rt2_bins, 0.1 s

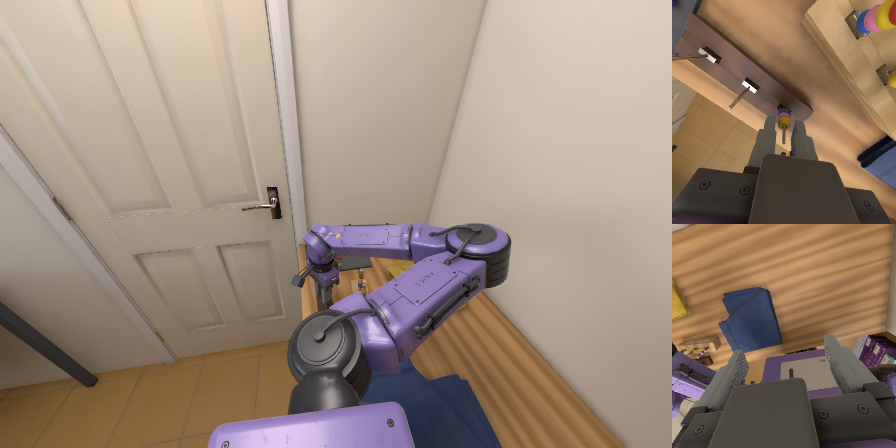R 355 47 496, 0 0 -100, 0 -100 0, 94. L 70 547 79, 0 0 -100, 54 -84 0, 22. Base. Head 84 33. Camera 60 89 635, 9 83 -55, 99 -10 0

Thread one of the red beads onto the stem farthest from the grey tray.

0 128 128 128 128 128 128 0 128 129 142 128 128 128 197 128 128 128 128 128
